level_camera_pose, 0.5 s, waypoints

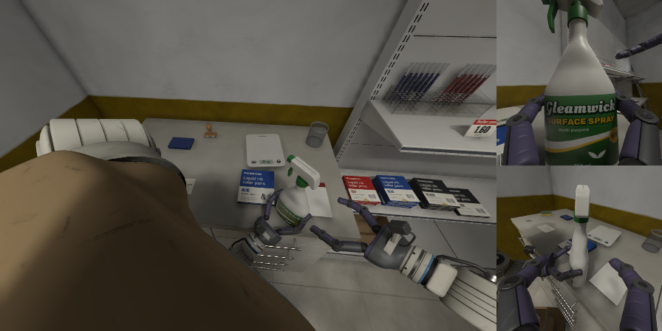R 205 408 190, -60 32 73, 77 0 64, 100, tips 0 -59 146, 0 57 147. L 140 494 267, 72 -37 59, 63 0 -78, 94, tips 0 57 146, 0 -54 147. Camera 586, 0 75 66, 100 0 0
R551602297440532573577500564100t500500500i500500500 L535623317572463559563500422094t500500500i500500500

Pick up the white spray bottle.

R551602298440532573577500564101 L535624317572463559563500422101t500504500i500496500
